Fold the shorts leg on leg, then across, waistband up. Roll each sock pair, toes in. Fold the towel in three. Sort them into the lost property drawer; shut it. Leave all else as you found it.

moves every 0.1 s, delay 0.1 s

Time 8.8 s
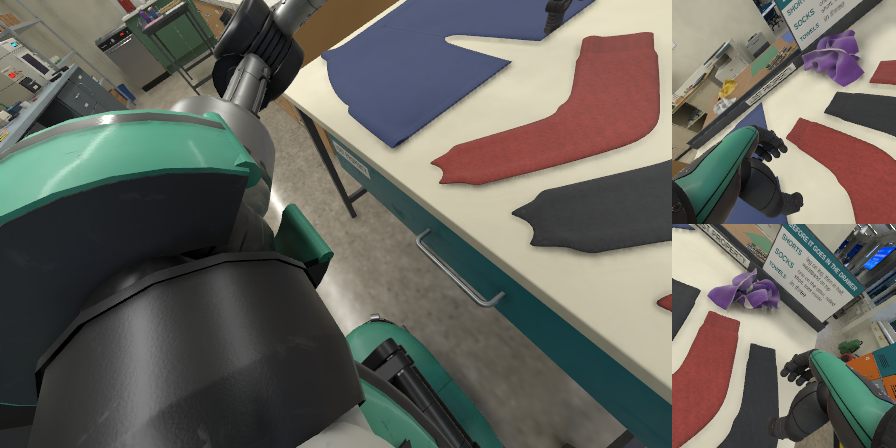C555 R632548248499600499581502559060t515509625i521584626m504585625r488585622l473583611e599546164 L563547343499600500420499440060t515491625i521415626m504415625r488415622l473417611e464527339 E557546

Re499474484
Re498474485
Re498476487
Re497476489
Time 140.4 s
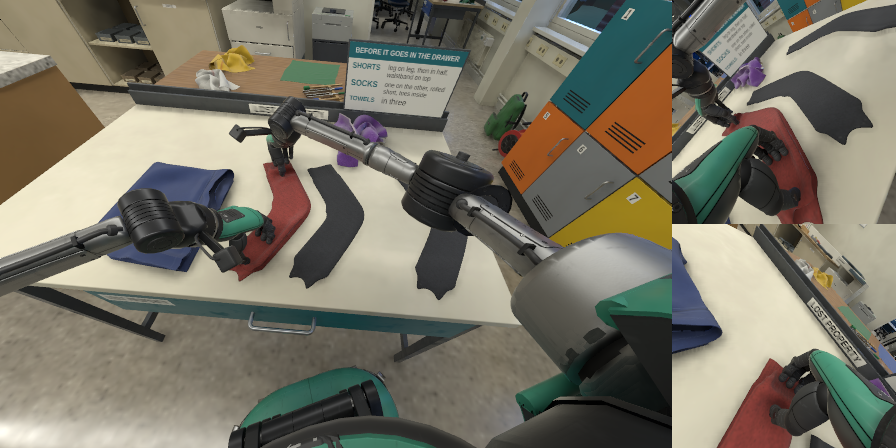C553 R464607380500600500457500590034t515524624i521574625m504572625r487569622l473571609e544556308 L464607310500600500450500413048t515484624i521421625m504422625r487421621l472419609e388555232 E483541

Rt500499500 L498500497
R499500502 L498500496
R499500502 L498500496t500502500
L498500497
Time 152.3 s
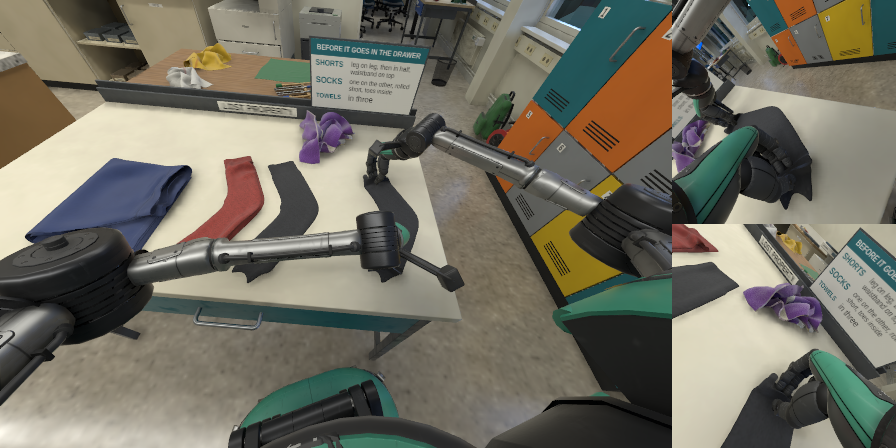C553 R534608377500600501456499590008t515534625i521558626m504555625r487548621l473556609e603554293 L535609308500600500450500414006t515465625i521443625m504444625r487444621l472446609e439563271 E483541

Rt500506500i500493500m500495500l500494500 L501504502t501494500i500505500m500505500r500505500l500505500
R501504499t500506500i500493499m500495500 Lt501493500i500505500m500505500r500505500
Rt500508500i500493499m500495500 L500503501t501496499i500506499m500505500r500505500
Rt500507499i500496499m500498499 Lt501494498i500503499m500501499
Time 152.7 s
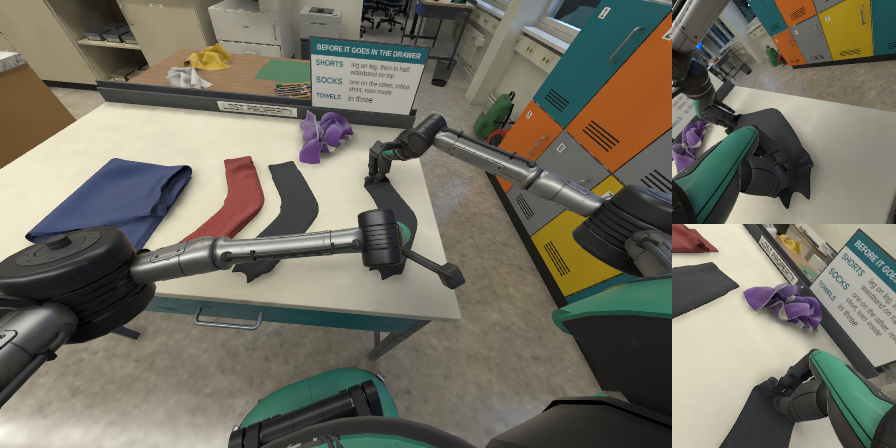C553 R534608377500600501456499590000t515537626i521553626m504551626r487548621l472550610e604554293 L536608309500600500450500414000t514462626i521447626m504449626r487451622l472451609e439563271 E483541

R501505499t502520493i499488496m500494497 Lt502479493i499510496m501505497
Rt504534484i498481492m501490495 Lt504465485i498517493m501508496
Rt505542476i497475488m501487493 Lt506457477i498522489m501512494
hold
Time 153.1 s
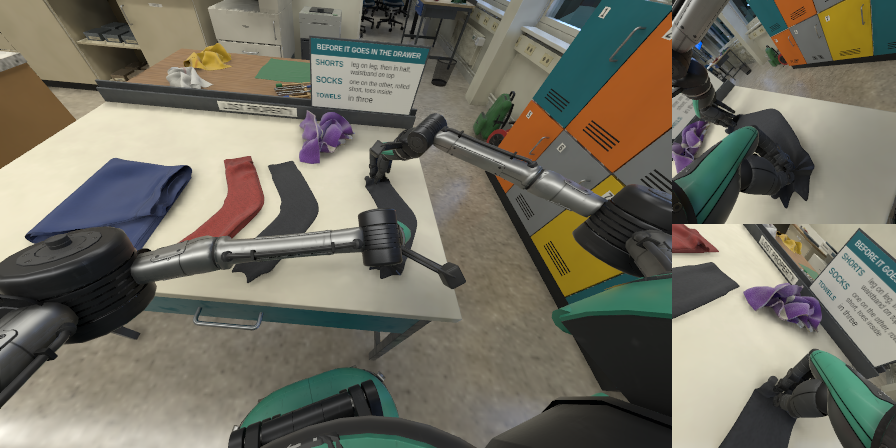C553 R535608377500600501456499590000t515539626i522552626m504550626r487548621l472549609e604554293 L536608309500600500450500414000t514459625i524450626m504449626r487453622l472452609e439563271 E483541

Rt505541477 Lt506460478
L499503501i496521490
Lt507461479
Li497522489
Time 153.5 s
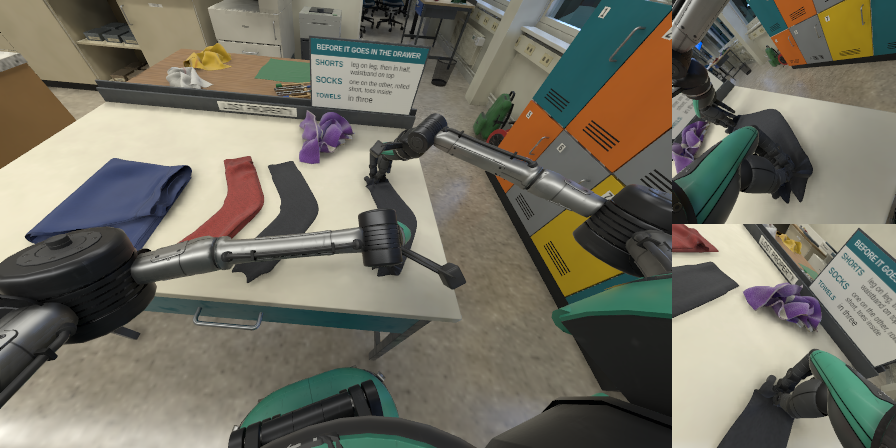C553 R535608377500600501456499590000t517540625i523552626m508550626r487548621l472549609e604554293 L536608309500600500449500414000t513457625i522449626m504449626r487453622l472452609e439563271 E483541

R500502500 L499501501
R499498500499500499500 L499497501
R498492501 L498490502500499500500
R497484501 L497484502
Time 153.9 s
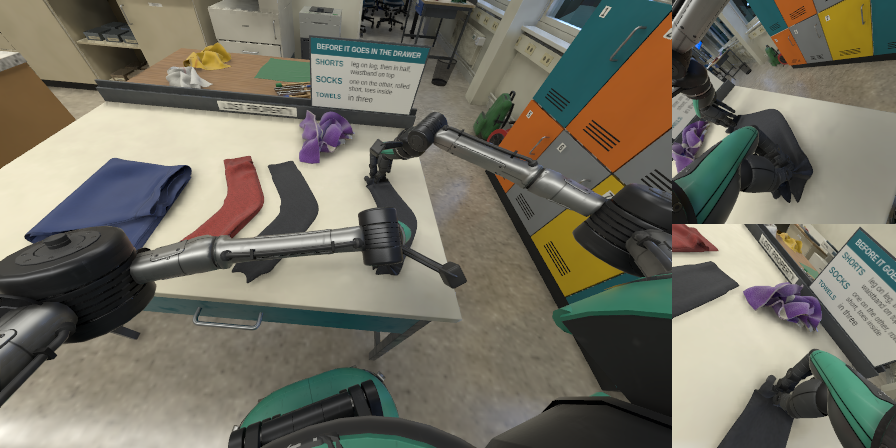C553 R534607376501600500456500590000t517540625i523552626m508550626r487548621l472549609e604554292 L535607309500600500450500413000t513456624i521449626m503448627r487453622l472452609e439562270 E483541

R496479501 L496479500
R495477501 L495477500
R492477501499500500500 L493477501
R490478501 L491478501
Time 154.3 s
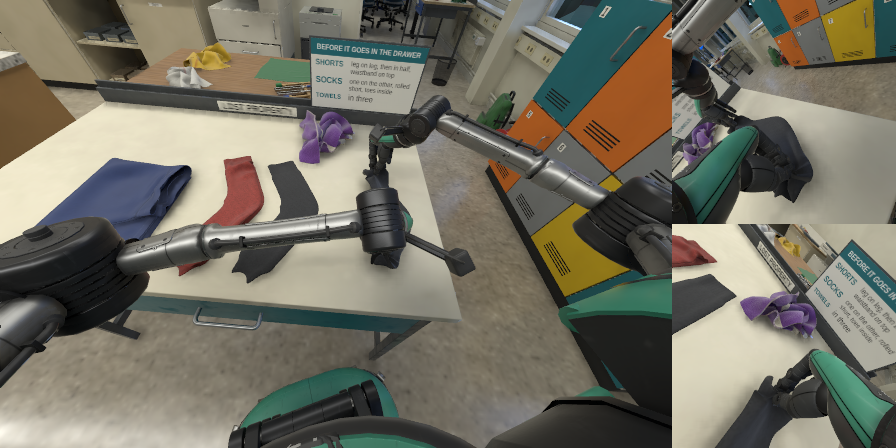C553 R532598377500600500456501590000t517540625i523552626m508550626r487548621l472549609e602552294 L533598309500600500450500413000t512455624i521449626m503447627r487453622l472452609e437559272 E483541

R487479502 L487479501
R484479502 L484479501e486489501
R481480502 L481480502e483489499
R478482501 L479482502e482491497
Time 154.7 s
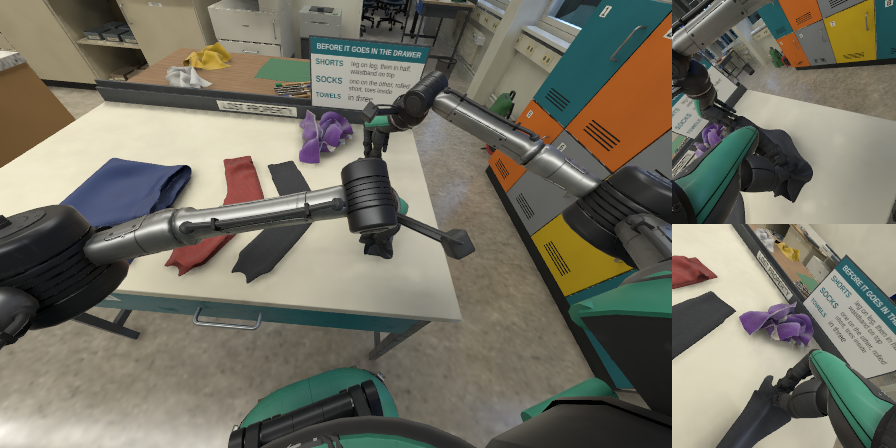C553 R526589377501600499456501590000t517540625i523552626m508550626r487547621l472549609e598551298 L527589310500600500450500413000t512455624i521449626m503447627r487453622l472452609e432555271 E483541

R477485502 L478485501e481494495
R477489501 L477489501e480496495
R477493501 L477492501
R477496501 L477495501
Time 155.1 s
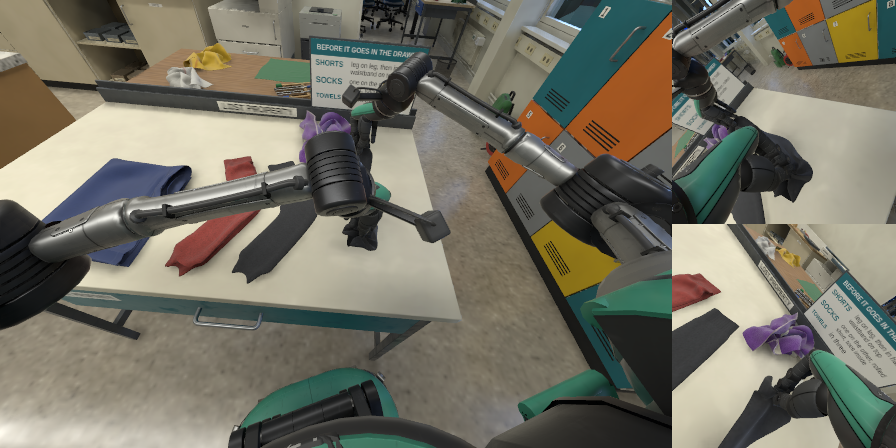C553 R517584378501600499456501590000t517540625i523552626m508550626r487547621l472549609e592550302 L518584310500600500450500413000t512455624i521449626m503447627r487453622l472452609e424553269 E483541

R476497501 L476497501
R475498501 L475498501
R474498501 L475498500
R474498501e481497508 L474499500
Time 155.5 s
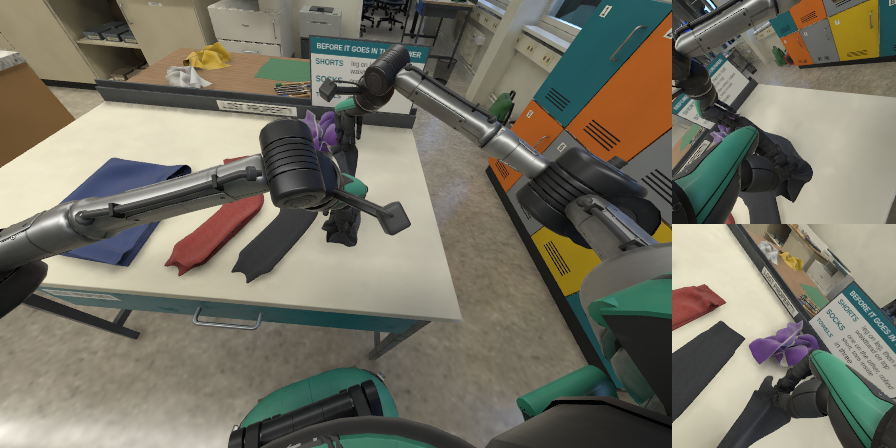C553 R506583378501600499456501590000t517540625i523552626m508550626r487547621l472549609e584551305 L507583310500600500450500413000t512455624i521449626m503447627r487453622l472452609e415553264 E483541

R474499501 L474499501
R475499501 L475499501
R475503501 L476502501
R476504502 L475505502
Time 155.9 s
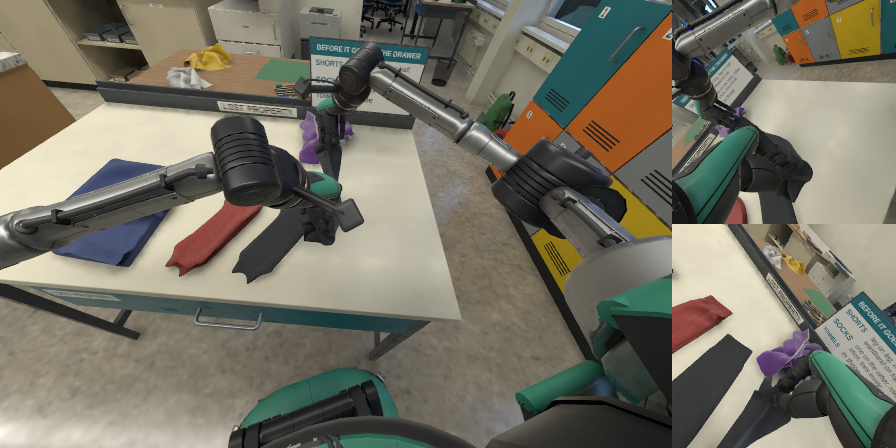C553 R496584378501600499456501590000t517540625i523552626m508550626r487547621l472549609e575551308 L497584310500600500450500413000t512455624i521449626m503447627r487453622l472452609e407553258 E483541

R476507502 L476508502
R476510501 L476510501
R477512501 L477511501
R478513501 L478512501
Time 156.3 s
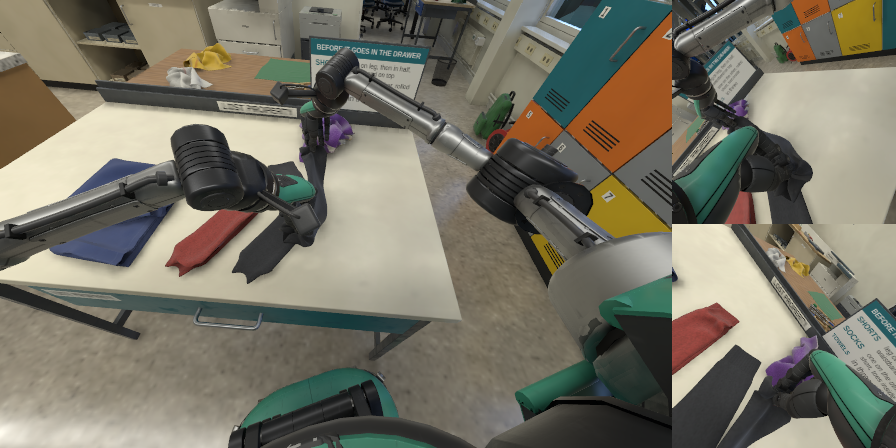C553 R486588379501600499456502590000t517540625i523552626m508550626r487547621l472549609e567552310 L487587311500600500450500413000t512455624i521449626m503447627r487453622l472452609e400555251 E483541

R479513501 L479513501
R480514501 L479515501e486501484
R481516500501501500500 L480516501e487500484
R482518501 L481517501
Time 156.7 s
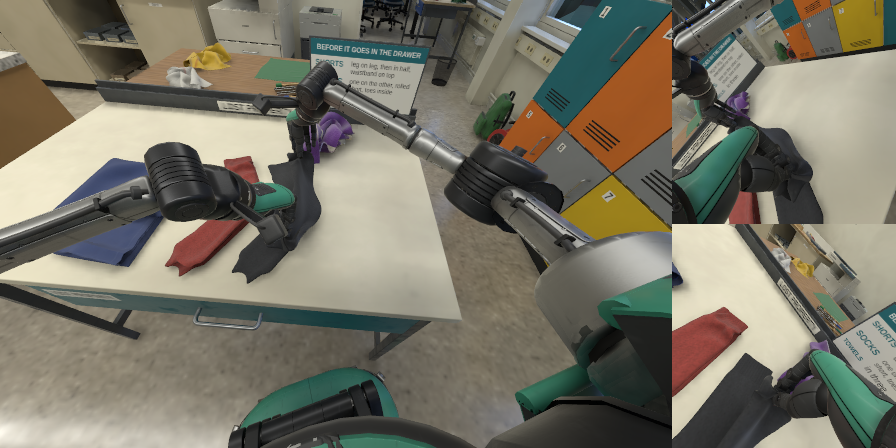C553 R478594379501600499456501590000t517540625i523552626m508550626r487547621l472549609e559554310 L478593311500600500450500413000t512455624i521449626m503447627r487453622l472452609e395555244 E483541

R482517500 L483517500
R483518500 L484519499
R485518500 L485518500
R488517500 L487516500500499499500
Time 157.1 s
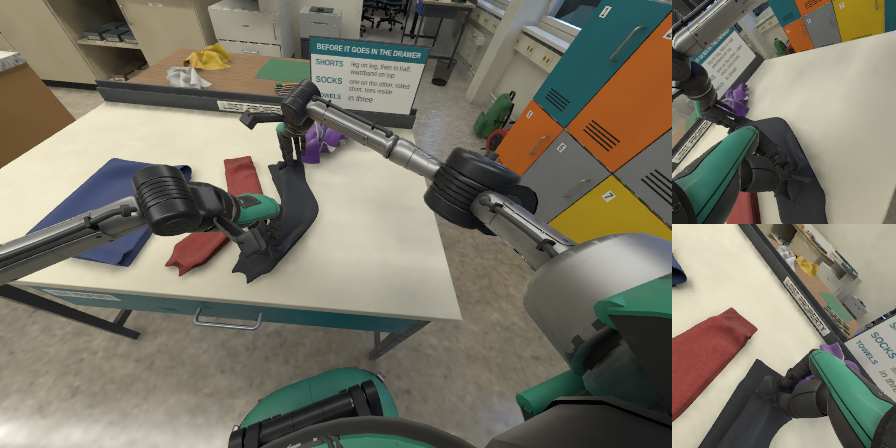C553 R470601379501600499457501590000t517540625i523552626m508550626r487547621l472549609e551556309 L471601311499600500450500413000t512455624i521449626m503447627r487453622l472452609e392557238 E483541

R491513500 L491513500
R494509499e495500500 L494510500500500500500
R497505499 L497505500
hold
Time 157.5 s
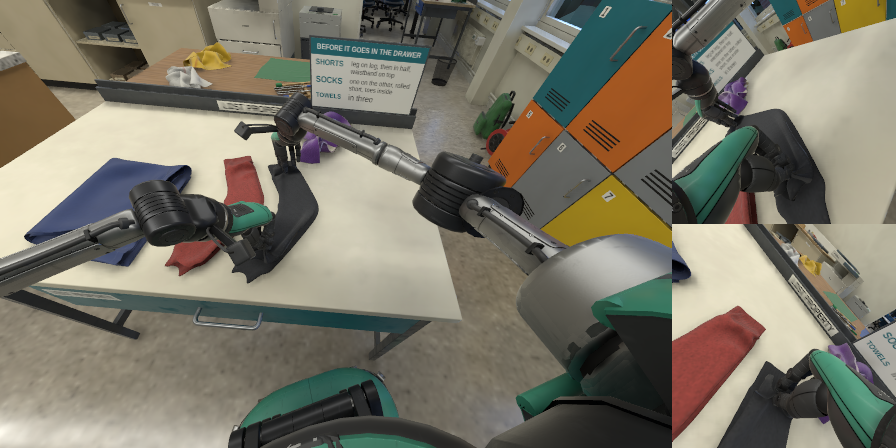C553 R468606379501600499457501590000t517540625i523552626m508550626r487547621l472549609e549556308 L469605311500600500450500413000t512455624i521449626m503447627r487453622l472452609e391558236 E483541

R500500500 L500500499
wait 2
L500501500
R500501500 L500502500
R499502500 L500502500
